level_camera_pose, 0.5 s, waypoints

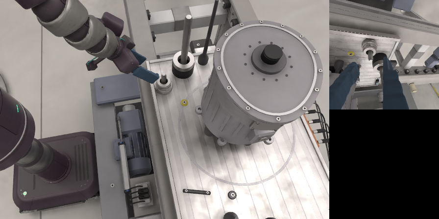R -78 733 521, 36 86 36, -57 -10 82, 68. Camera 906, 0 91 42, 100 0 0
R480683380536586536443490582068

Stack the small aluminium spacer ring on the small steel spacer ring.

done
